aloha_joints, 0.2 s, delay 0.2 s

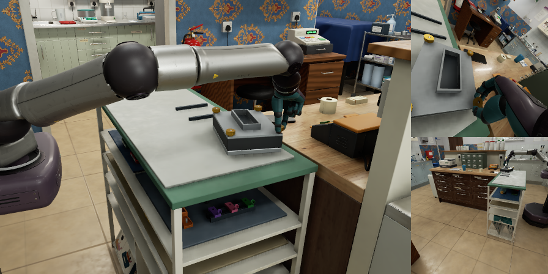R joints 38 68 70 50 -35 62 -46, 729 -63 943, -1 0 -100, 68 73 0, 16, tips 14 32 124, 24 63 125, 6 64 125, -10 43 56, -22 42 51. Torso joints 610. Base. Camera 217 -825 1294, 33 86 -40, 93 -35 2
[0.672, 1.192, 1.220, 0.873, -0.609, 1.085, -0.803, 0.17, 0.014, 0.032, 0.124, 0.024, 0.063, 0.125, 0.006, 0.064, 0.125, -0.010, 0.043, 0.056, -0.022, 0.042, 0.051, 0.610, 0.000, 0.000, 0.000]

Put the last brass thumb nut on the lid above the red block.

[0.530, 0.844, 0.721, 1.226, -0.747, 0.643, 0.341, 0.02, 0.017, 0.052, 0.117, 0.022, 0.054, 0.122, 0.006, 0.054, 0.121, -0.010, 0.043, 0.056, -0.021, 0.041, 0.051, 0.610, 0.000, 0.000, 0.000]
